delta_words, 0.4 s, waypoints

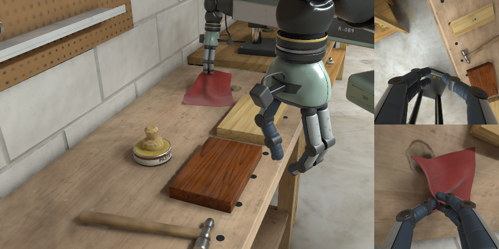R 57 534 1436, -12 97 -20, -18 -22 -96, 0, tips 0 -6 146, 12 6 147, -12 5 147. L 127 309 471, -2 100 1, -62 -2 78, 21, tips 0 20 145, 12 -18 146, -12 -18 146. Camera 615, -2 47 88, 100 5 0

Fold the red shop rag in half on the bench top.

R left 1 up 5 near 18 tipaway 17 ccw 3 tipright 7t500514492i500489495m500490495 L right 0t500500500i500500500m500500500
